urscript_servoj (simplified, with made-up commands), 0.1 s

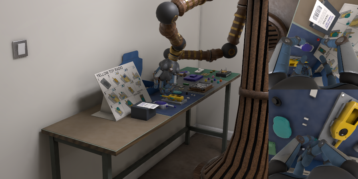R joints -23 8 -16 86 2 -93 -26, 498 74 26, 0 0 -100, 41 91 0, 16, tips 0 -6 177, -26 0 109, 0 29 179, 16 0 141. L joints 79 79 -147 136 14 -69 -20, 391 353 168, 33 12 -94, 22 96 20, 80, tips 0 50 179, 50 0 179, 0 -50 179, -50 0 179. Torso joints 565. Base. Camera -689 2228 783, 54 -79 -28, -83 -56 -1
right: servoj([-0.4012, 0.1454, -0.2830, 1.4979, 0.0407, -1.6292, -0.4592])
right: rq_move(234)
right: set_thumb([0.000, -0.006, 0.177])
right: set_index([-0.026, 0.000, 0.109])
right: set_middle([0.000, 0.029, 0.179])
right: set_ring([0.016, 0.000, 0.141])
left: servoj([1.3809, 1.3722, -2.5579, 2.3786, 0.2526, -1.2007, -0.3458])
left: rq_move(151)
left: set_thumb([0.000, 0.050, 0.179])
left: set_index([0.050, 0.000, 0.179])
left: set_middle([0.000, -0.050, 0.179])
left: set_ring([-0.050, 0.000, 0.179])
set_torso([0.565])
set_base([0.000, 0.000, 0.0000])

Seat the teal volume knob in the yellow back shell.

right: servoj([-0.4020, 0.1458, -0.2838, 1.4836, 0.0399, -1.6147, -0.4587])
right: set_index([-0.026, 0.000, 0.112])
right: set_middle([0.000, 0.030, 0.179])
right: set_ring([0.020, 0.000, 0.136])
left: set_thumb([0.000, 0.049, 0.179])
left: set_index([0.049, 0.001, 0.179])
left: set_middle([0.000, -0.049, 0.179])
set_base([0.000, 0.000, -0.0002])
